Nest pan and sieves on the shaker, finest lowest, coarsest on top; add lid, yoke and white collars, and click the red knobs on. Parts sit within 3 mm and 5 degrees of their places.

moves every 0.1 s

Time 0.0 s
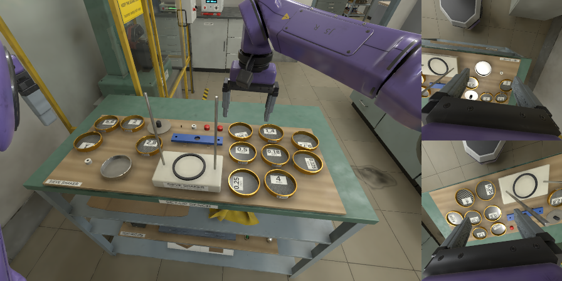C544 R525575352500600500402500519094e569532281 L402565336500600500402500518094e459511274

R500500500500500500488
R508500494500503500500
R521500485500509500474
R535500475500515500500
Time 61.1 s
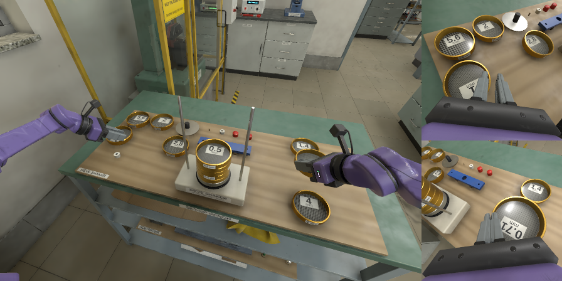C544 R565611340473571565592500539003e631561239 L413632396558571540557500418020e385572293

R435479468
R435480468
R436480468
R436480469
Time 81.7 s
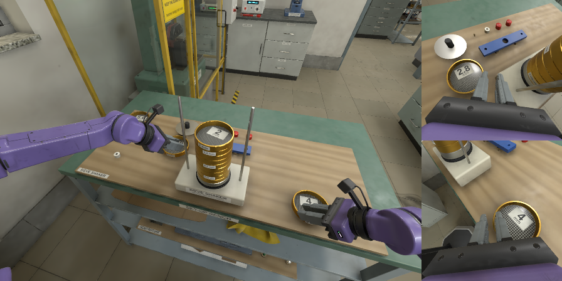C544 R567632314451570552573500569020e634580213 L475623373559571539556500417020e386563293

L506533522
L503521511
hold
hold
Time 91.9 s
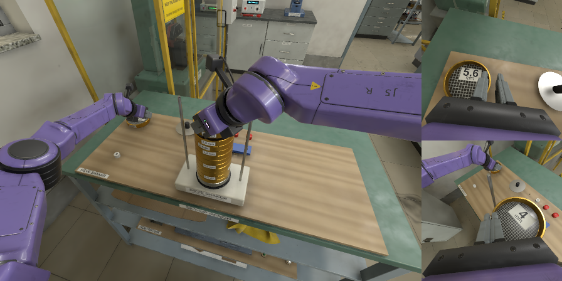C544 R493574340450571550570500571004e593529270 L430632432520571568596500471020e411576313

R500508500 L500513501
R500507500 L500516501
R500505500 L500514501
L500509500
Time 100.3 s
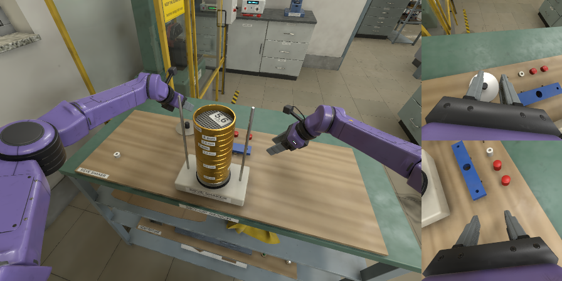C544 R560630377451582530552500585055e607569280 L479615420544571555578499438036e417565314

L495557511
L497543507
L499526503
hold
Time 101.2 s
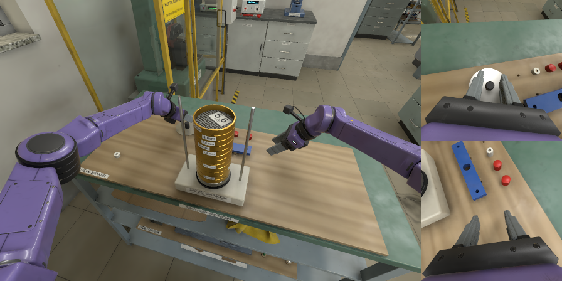C544 R560630377451582530552500585055e607569280 L478629422543570556579500439036e420574316

L500516500
L501520500
L501519499
L500514499
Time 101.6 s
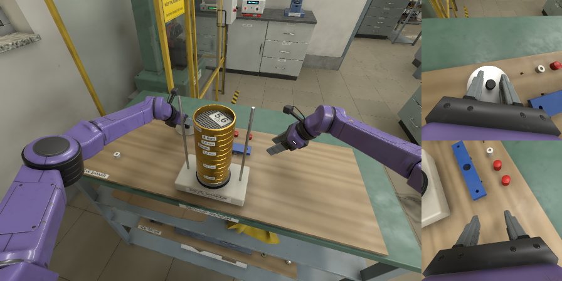C544 R560630377451582530552500585055e607569280 L478634422543570556579500439036e421577316

L499508500
hold
hold
L500500500500500500464
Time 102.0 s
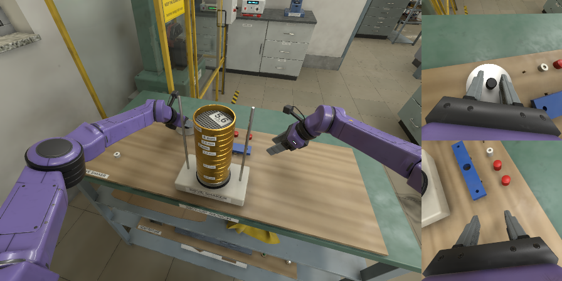C544 R560630377451582530552500585055e607569280 L478636422543570556579500439036e421578316

hold
hold
hold
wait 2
L500485500
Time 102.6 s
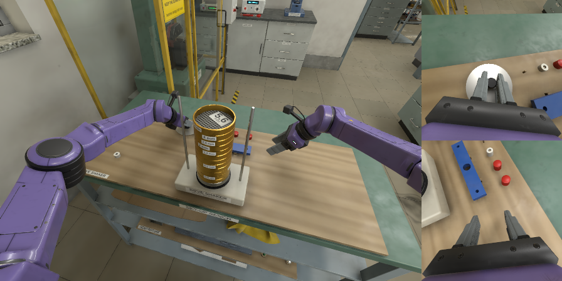C544 R560630377451582530552500585055e607569280 L478636422543570556579500439021e421578316

L500469499
L501450496
L503439491
L505431488
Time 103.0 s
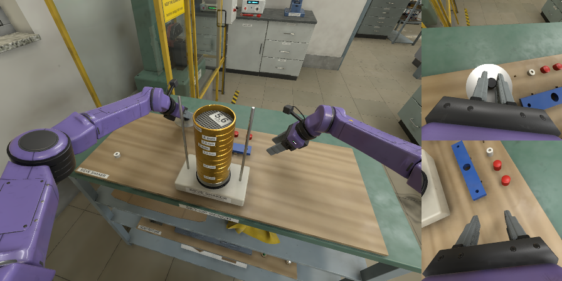C544 R560630377451582530552500585055e607569280 L478622421543570556579500439021e419572315

L506428485
L507426484e492459490
L507425482
L508426480499501500500
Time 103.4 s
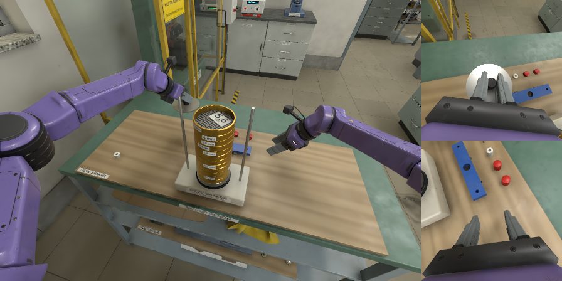C544 R560630377451582530552500585055e607570280 L480599416543570556579500439021e415559312

L509427477
L511430472
L514433466500501500500
L517439458500501500500
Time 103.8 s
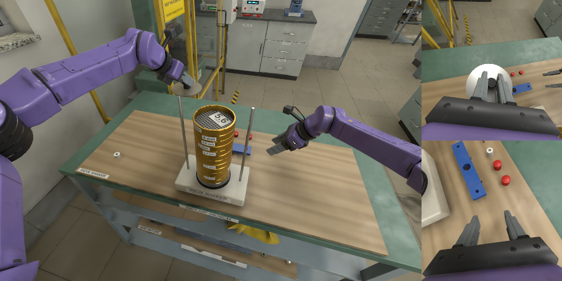C544 R560630377451582530552500585055e607570280 L484577407544570556579500438021e413549308

L520446451500502501500
L523456443
L525466437499502500500
L527478433499502500500
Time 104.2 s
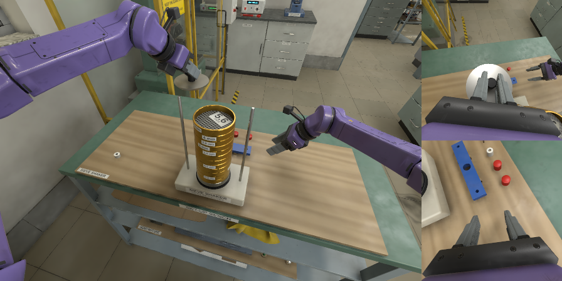C544 R560630377451582530552500585055e607570280 L491563390545570555578500437021e409540301

L528487430
L529494429500503500500
L529498428
L528500430
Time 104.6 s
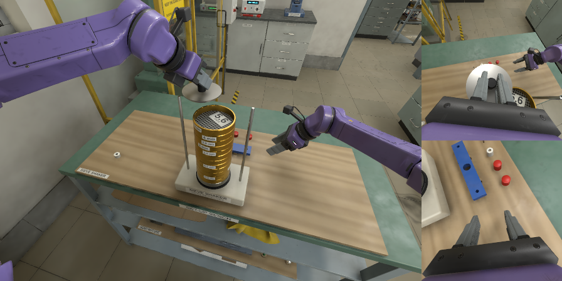C544 R560630377451582530552500585055e607570280 L499561368546570555576500435021e404535294

L527502434499502500500
L522506446499502500500
L516509461
L509508477
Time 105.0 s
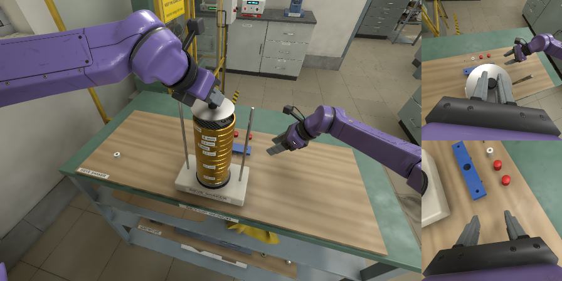C544 R560630377451582530552500585055e607570281 L506563352547570554575500434021e403532291

hold
hold
hold
hold
L500503499
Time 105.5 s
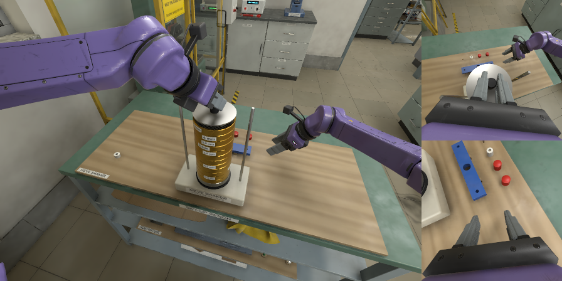C544 R560630377451582530552500585055e607570280 L506564350547571553575500434021e402532290

L500506499
L500508500
L500509500
L500507500
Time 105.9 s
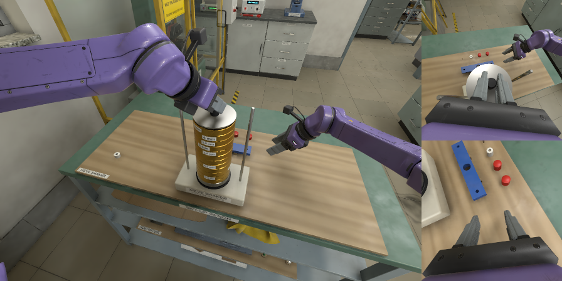C544 R560630377451582530552500585055e607570280 L506566350547571553575500434021e402533291

L500506500500500500517
hold
hold
hold
hold
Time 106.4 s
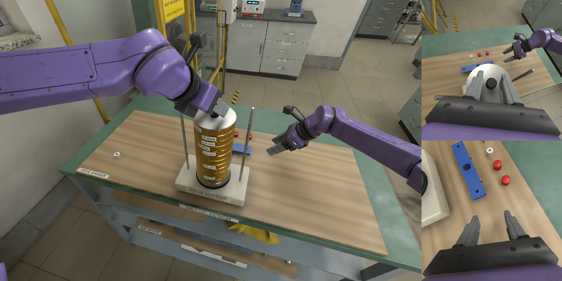C544 R560630377451582530552500585055e607570280 L506567350547570553575500434038e402533291

hold
L500486499
L500473499
L500465499
L500468499
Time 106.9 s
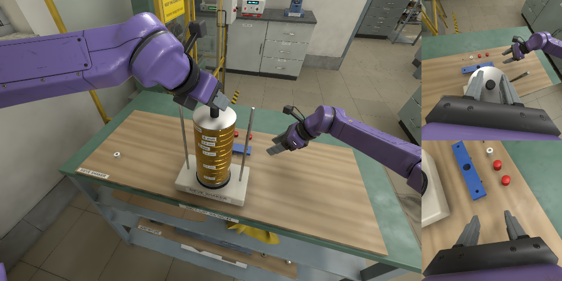C544 R560630377451582530552500585055e607570280 L506561350547570553575500434038e403532290

L500478500
L500488500
hold
hold
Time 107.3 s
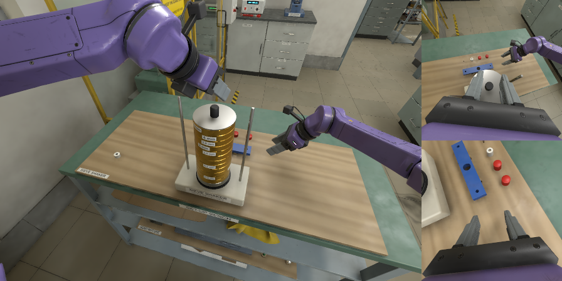C544 R560630377451582530552500585055e607570280 L506556350547571553575500434038e404530289

hold
hold
B500500504
B500500518
R499500500 L499500500 B500500536
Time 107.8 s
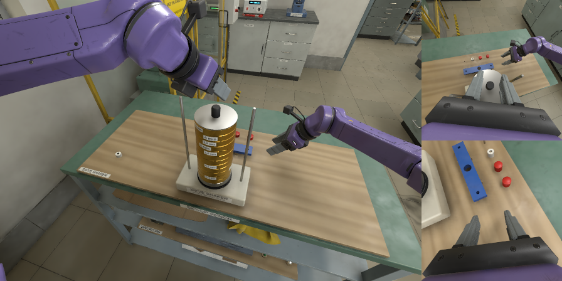C544 R560630377451582530553500585055e606570280 L506556350547571553575500434038e403530289

R497499500 B500500552
R496499501 L496500500500500500500 B500500560
L497500500 B500500561
R499500500 B500500554
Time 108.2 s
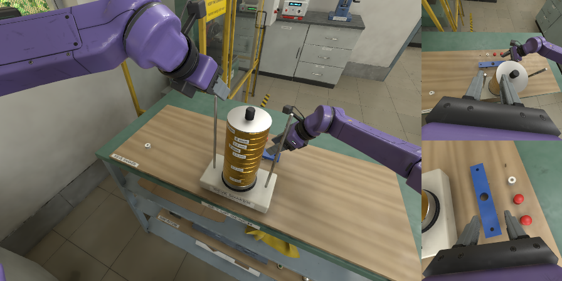C544 R560630377451582530552500585055e607570280 L506556350547571553575500434038e404530289

B500500541
B500500523
R502500499
R503500499 L503500500
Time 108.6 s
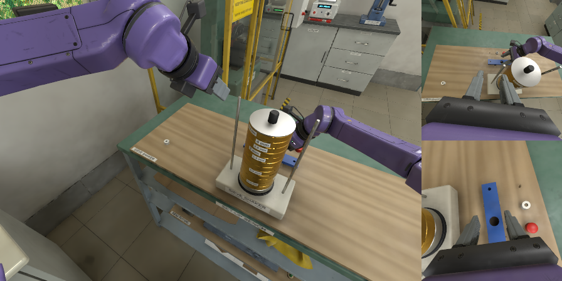C544 R560630377451582530552500585055e607570281 L506556350547571553575500434038e404530289

hold
hold
hold
hold
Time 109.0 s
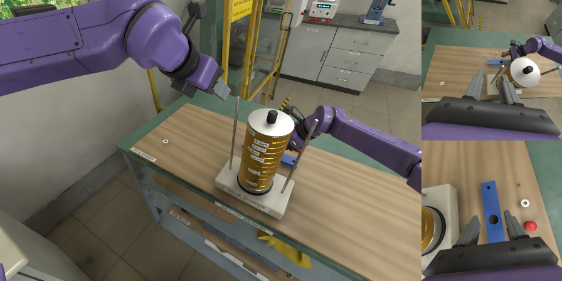C544 R560630377451582530552500585055e607570280 L506556350547571553575500434038e404530289

R502506499
R504512499
R504517499
R502519500
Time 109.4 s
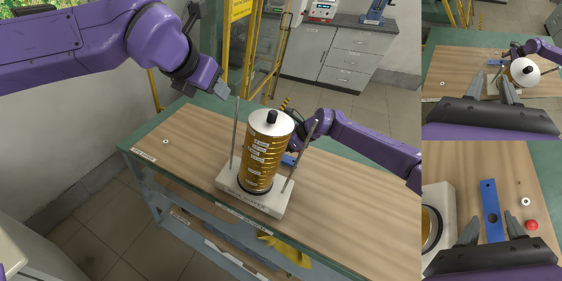C544 R561633377451582530552500585055e607571280 L506556350547571553575500434038e404530289

R500516500
R499512500
hold
hold
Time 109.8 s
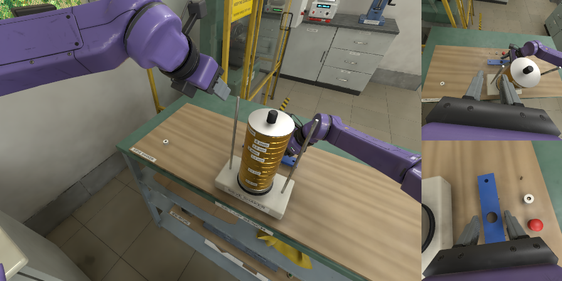C544 R561637377451582530552500585055e607573281 L506556350547571553575500434038e404530289

hold
R501500500500501500460
R500500500500501500460
R500500500500500500460
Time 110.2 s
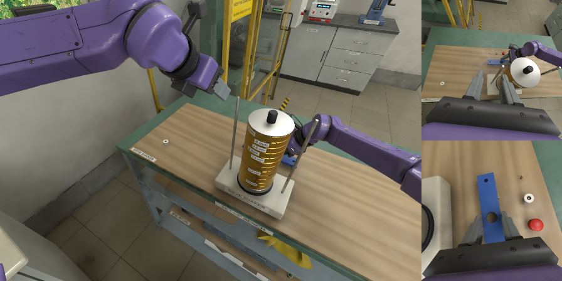C544 R561637377451582531553500585041e607573281 L506556350547571553575500434038e404530289

R500500499500500500490
R500500499500500500490
R500500499500500500490
hold
hold
R500500500
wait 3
R500486500 L493511507500502500500
R500470499 L485523515500504500500
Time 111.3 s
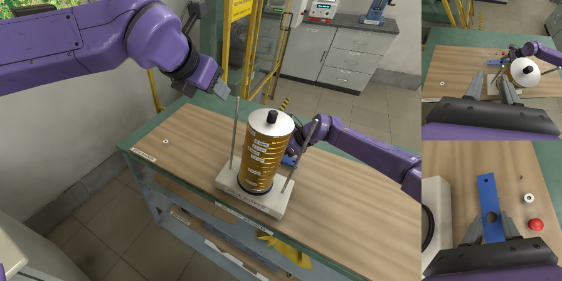C544 R561637377451582530553500585042e607573281 L506556350547571553575500434038e403531289

R497450496 L475538523500506500500
R494438492 L468546528500508500500
R492430488 L465552531500509500500
R491427486 L464554533500510500500
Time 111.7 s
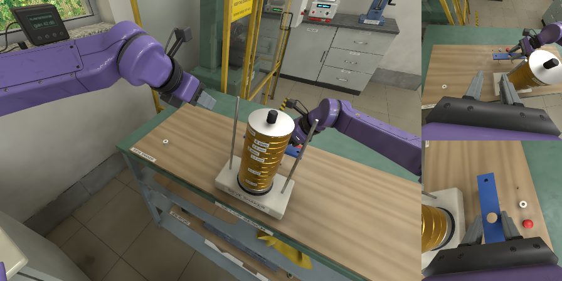C544 R560620375452582531553499585042e609565278 L498569358551571549569500428038e397540291

R492426485 L464555534500510500500
R491426485 L464555534500509500500
R491426484 L464555533500509500500
R490425484 L464555533500509500500
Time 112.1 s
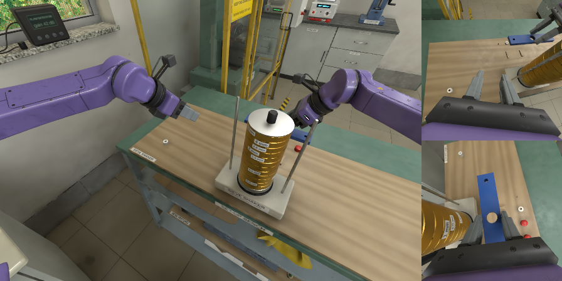C544 R557598371452582531553500585042e610555274 L487586369556571543561500421038e391551293

R489425482 L463555533500509500500
R488426480 L463555534501509500500
R486428477 L463555534501509500500
R484431473e493469485 L463555533501510500500
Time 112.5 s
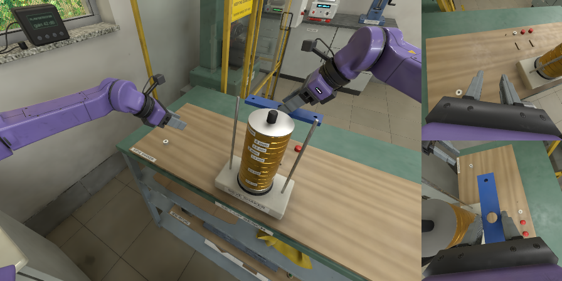C544 R554575365452582531553500585042e608545270 L476604380560571537553500415038e389560295

R480438467 L464555533500510500500
R477447463 L464555533500510500500
R478463465 L466554532501509500500
R483477471 L468552529501508500500
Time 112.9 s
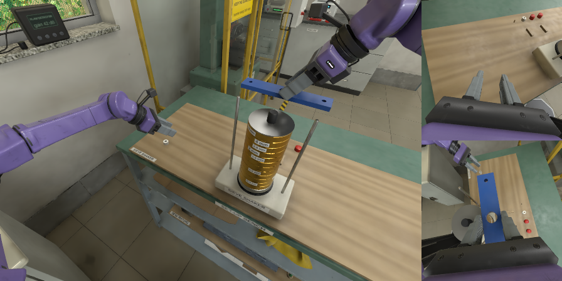C544 R547558355452582531553499585042e608537265 L465621391564571530543499410038e393569300

R489489481 L476545522501506500500
R494495489 L484535515
L492522507
R499498497 L497511503
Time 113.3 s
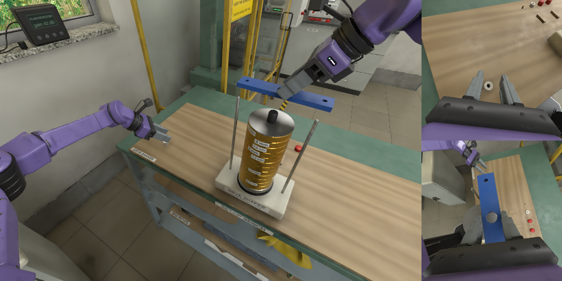C544 R544555350452582530553500585042e608536262 L458633397565571527538500408038e397575304

hold
hold
hold
hold
hold
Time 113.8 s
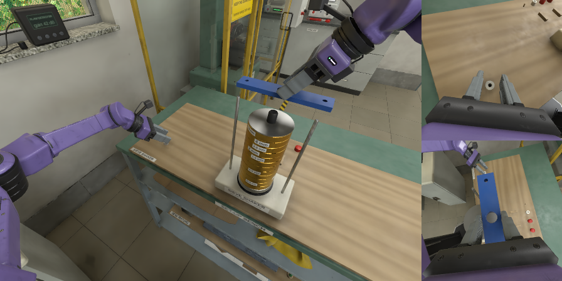C544 R544555350452582530553500585042e608536262 L458635397565571527538500408038e397576304

R495500491
R489501482
R485502476
R485503475
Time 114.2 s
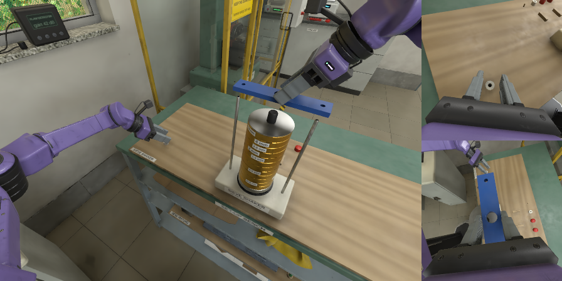C544 R541556345452582531553499585042e610536260 L458635397565571527538500408038e397576304

R489504480
R493504487
R496505493
R498506497
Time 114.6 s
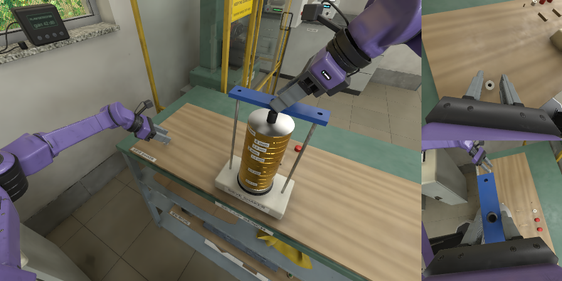C544 R538558341452582531553500585042e612536258 L458635397565571527538500408038e397576304

R499510499
R500514499 L500500500
R500519499 L499506500
R500522500 L499512500
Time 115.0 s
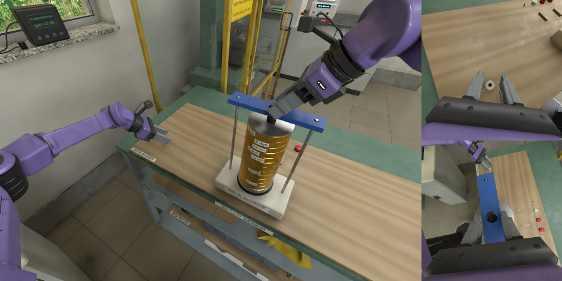C544 R538562341452582531553499585042e613537258 L458635397565571527538500408038e397576304

R500521500 L499515500
R500518499 L499513500
R500511499 L499508500
hold
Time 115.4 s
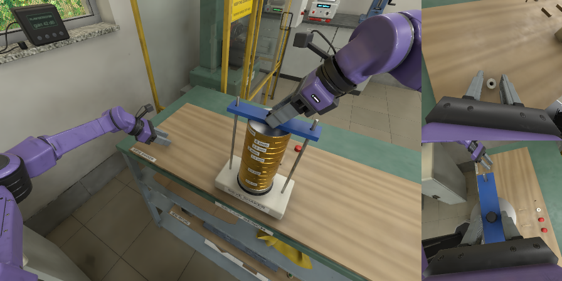C544 R538568341451582531553500585042e614540258 L458639397565571527538500408038e398578305

hold
L500500499500500500462
hold
hold
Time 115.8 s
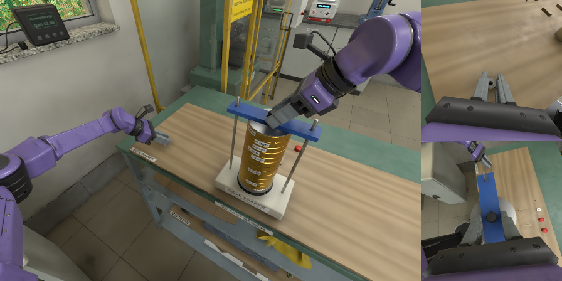C544 R538568341451582531553500585042e615540258 L458639397565571527538500408020e398578305

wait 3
R500501500500500500514 L501485499
R500498500 L503469498
R500487500 L513454493
R502473503500501500491 L524445486500499500500
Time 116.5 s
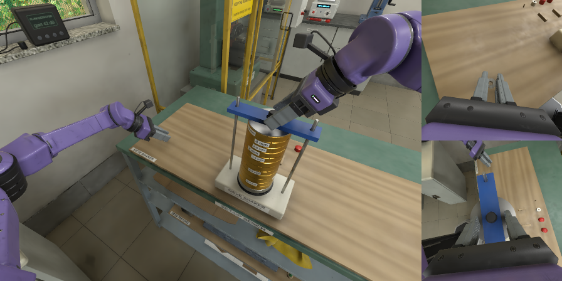C544 R538567341452582530553500585056e614540258 L459632396565571527539500408020e396575304

R508468518501506501500 L534442481500498500500
R514473536502513503493 L540440477500497500500
R520492551503518504500 L542441476500497500500
R523512559503521504497 L543441476500497500500
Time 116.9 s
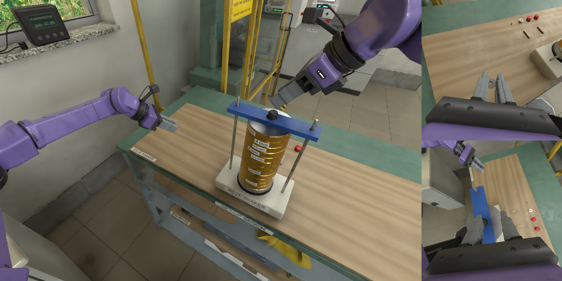C543 R542559350453581536561500579040e611537261 L470614390564571529541500409020e394566301

R524531560503521503500 L543442476500497500500
R523544556504520503500 L543441476500497500500
R521552550504519502500 L543441476500497500500
R519557545504517502500 L543441475500497500500
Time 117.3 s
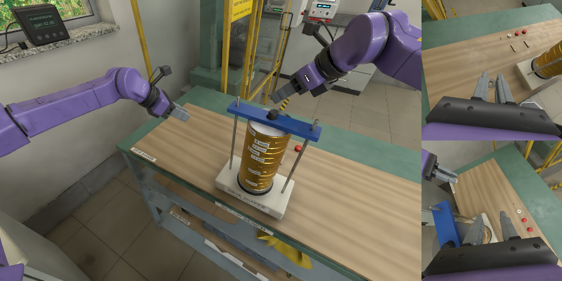C544 R549570367460578548577500564037e609541267 L483595383563571532545500410020e395557300

R518561541504516502500e498519516 L543441475500497500500
R517563539503515502500 L543442475500496500500
R516565537503514502500 L544442475500496499500
R515565536503513502500 L545444474500496500500e526464498
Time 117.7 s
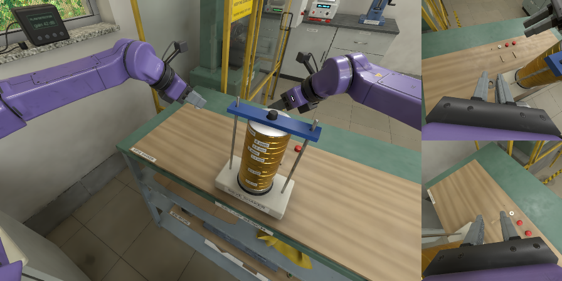C544 R555589380467576556586500550037e608548273 L497577375562571534548500412020e401547300

R516566536503513501500 L548446473500496500500
R516565536504513501500 L550449472500496500500
R516565536504514501500 L553457471500496500500
R515565535504513501500 L553466470500496499500
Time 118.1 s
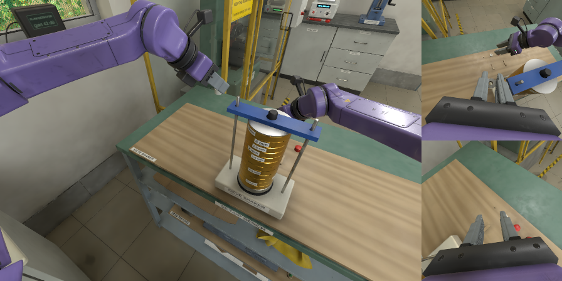C544 R560609392475573563593500538037e604556280 L512561366560571537552500415020e411536299

R514564533503513501500 L545480474
R513561530503512501500 L534491480500498499500
R510552523503509500500 L521498488
R506540515502506500500 L511500493500499500500
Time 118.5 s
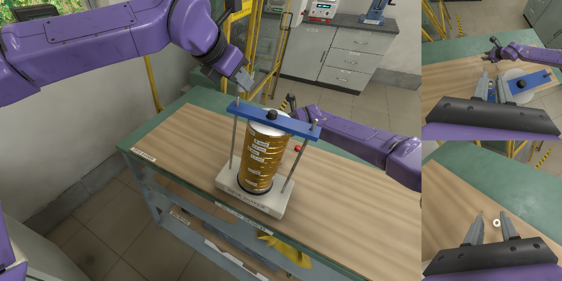C544 R564628401482572568597500526037e597567286 L524556359560571538554500416020e418531299

R503525508
hold
hold
L500500500
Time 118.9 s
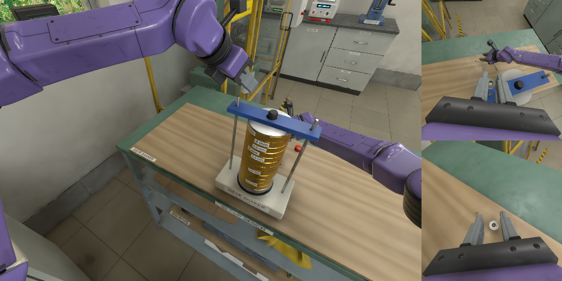C544 R565634403484571569597500523037e595571288 L525556358559571539555500416020e419530299

hold
hold
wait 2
L494500494
L488501490
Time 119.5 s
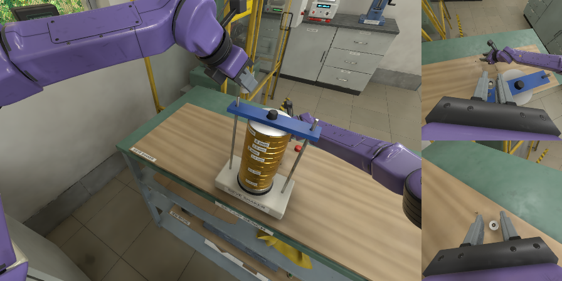C544 R565634403484571569597500523037e595571288 L525556358559571539555500416020e419530299

L486501489
L488502491
L493505494
R501501500 L497508498
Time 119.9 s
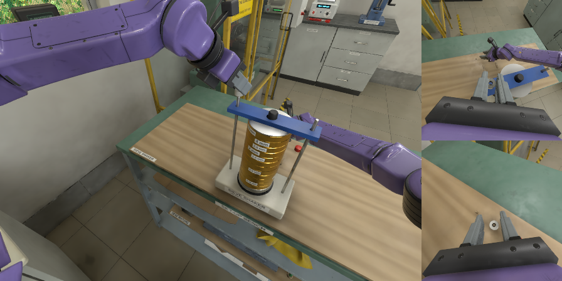C544 R565634403484571569597500523037e595571288 L521557355559570539555500416020e415531297

R500507500 L500513499
R500513500 L500518500
R499515500 L499520500
R499513500 L499518500
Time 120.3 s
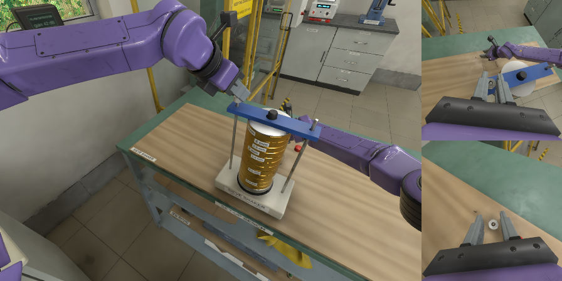C544 R565637403484571569597500523037e595572288 L521561355559571539555500416020e413532298

L499511500
R500504500
L500502500
R500500500500500500463
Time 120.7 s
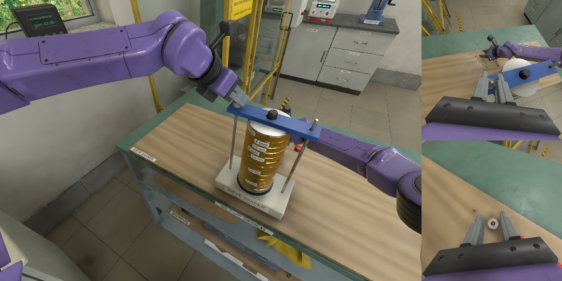C544 R565639403484571569597500523037e594573289 L521564355559571539555500416020e413533298

hold
hold
hold
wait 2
R500485500 L500500500500500500516
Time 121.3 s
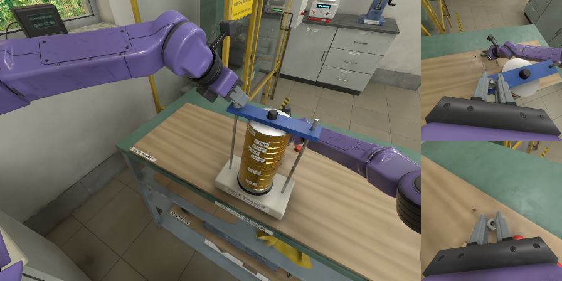C544 R565639403484571569597500523021e594573289 L521564355559571539555500416020e413533298

R500469499 L500498500
R500451493500501500500 L498484500
R498440486500502500500e513456486 L494471498500499500500
R498433480500503500500 L475470493500496500500
